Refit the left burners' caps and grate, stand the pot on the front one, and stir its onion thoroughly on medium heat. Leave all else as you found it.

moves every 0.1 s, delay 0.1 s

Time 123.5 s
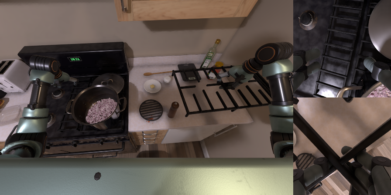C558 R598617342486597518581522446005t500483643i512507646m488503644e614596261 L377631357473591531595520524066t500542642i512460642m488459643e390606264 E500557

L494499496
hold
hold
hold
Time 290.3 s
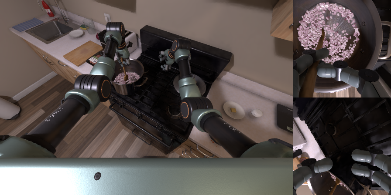C558 R524630402473584546536554424026t500478630i512521631m488521631e546598296 L468626389502600505577501437000t500477620i512472646m488465647e455577307 E500557

L528497487495499503500
L521496493497500497500
L510495501500500490500
L500495507502501486500
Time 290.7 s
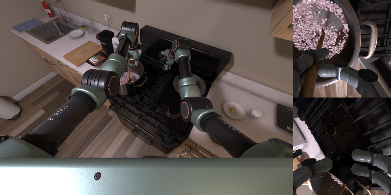C558 R524630402473584546536554424026t500478630i512521631m488521631e545598296 L478626385498600499578501437000t500477620i512472646m488466647e459572308 E500557

L489497513505501484500
L482499517507501486500
L476502519508500489500
L474502519508500492500
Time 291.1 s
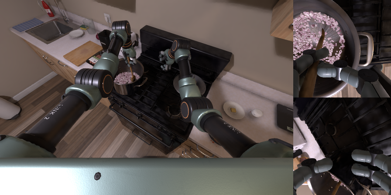C558 R524630402473584546536554424026t500478630i512521631m488521631e546598296 L475625392520598506576489436000t500477620i512472646m488466647e450573310 E500557

L474503515508500496500
L473502512507499500500
L475502507505499504500
L476500503504499507500
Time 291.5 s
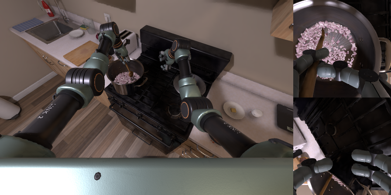C558 R524630402473584546536554424026t500478630i512521631m488521631e546598296 L464627400524596515576492435000t500477619i512472646m488466647e444572311 E500557

L480500496502499509500
L483500492500498511500
L491499487497498513500
L497500483495498514500
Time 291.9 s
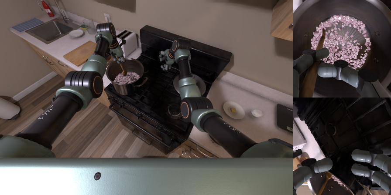C558 R524630402473584546536554424026t500478630i512521631m488521631e546598296 L456627399511598517577502436000t500477620i512472646m488466647e445576309 E500557

L506500479494498514500
L513501476492498513500
L520500475492499511500
L524499476492499508500
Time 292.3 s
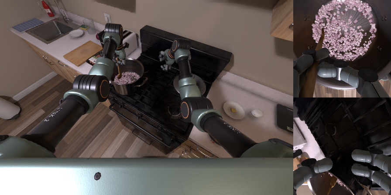C558 R524630402473584546536554424026t500478630i512521631m488521631e546598296 L458628393495599509577510437000t500477620i512472646m488466647e451578308 E500557

L527498479492499504500
L528496483493499501500
L523494491496500496500
L518494496498500493500
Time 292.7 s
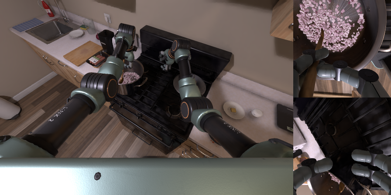C558 R524630402473584546536554424026t500478630i512521631m488521631e545598296 L468627385487599499577509437000t500476619i512472646m488466647e458575307 E500557

L508495498499500494500
hold
hold
L500499497
